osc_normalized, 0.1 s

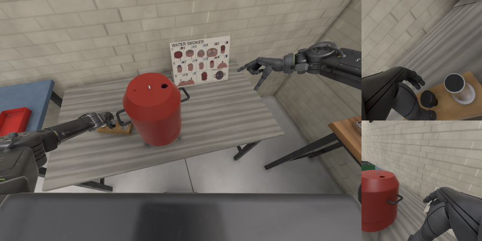R 545 -257 422, -17 55 -82, 80 57 21, 59, tips 13 -9 104, 13 88 104, 5 36 62, -8 34 55, -18 32 50. L 546 409 78, 0 0 -100, -97 -24 0, 52, tips 13 -7 104, 20 -71 106, 5 -71 105, -8 -34 55, -18 -33 50. Base. Head 0 59. Camera 122 0 816, 51 0 -86, 0 -100 0

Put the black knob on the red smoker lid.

[0.000, 0.000, 0.000, 0.000, 0.000, 0.000, -0.46, 0.000, 0.000, 0.000, 0.000, 0.000, 0.000, 0.000, 0.000, 0.000, 0.000, 0.000, 0.000, 0.000, 0.000, 0.000, -0.005, 0.002, -0.004, 0.000, 0.000, 0.000, -0.30, 0.000, 0.000, 0.000, 0.000, 0.000, 0.000, 0.000, 0.000, 0.000, 0.000, 0.000, 0.000, 0.000, 0.000, 0.000, 0.000, 0.000, 0.000, 0.000, 0.000]
